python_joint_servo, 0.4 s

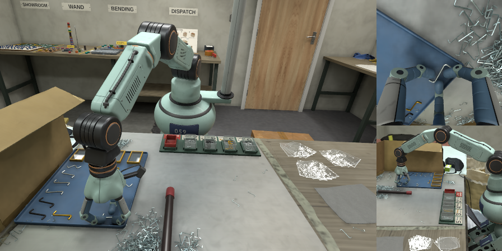R joints 16 51 60 4 55 -20, 612 -175 4, 5 0 -100, 100 5 5, 18, tips 0 -17 132, 15 9 133, -15 8 133. Torso joints 168. Base. Camera 1017 14 488, -89 1 -45, -1 100 4
arm.servo_j([0.271, 0.893, 1.054, 0.076, 0.959, -0.356])
arm.gripper.move(0.018)
arm.move_thumb(0.000, -0.017, 0.132)
arm.move_index(0.015, 0.009, 0.133)
arm.move_middle(-0.015, 0.008, 0.133)
torso.move(0.168)
base.move(0.000, 0.000, 0.000)

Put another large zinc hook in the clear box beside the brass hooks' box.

arm.servo_j([0.271, 0.893, 1.056, 0.077, 0.956, -0.357])
arm.gripper.move(0.008)
arm.move_thumb(0.000, -0.012, 0.133)
arm.move_index(0.010, 0.006, 0.133)
arm.move_middle(-0.010, 0.006, 0.133)
